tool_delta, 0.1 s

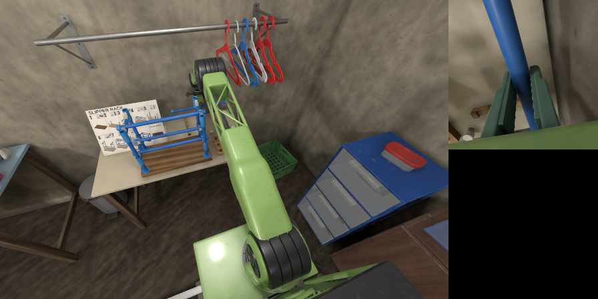R -191 790 1124, -1 100 3, -31 -4 95, 18. Base. Camera 890, 0 75 66, 100 0 0

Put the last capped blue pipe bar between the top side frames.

R505491449497500500482 B500500500
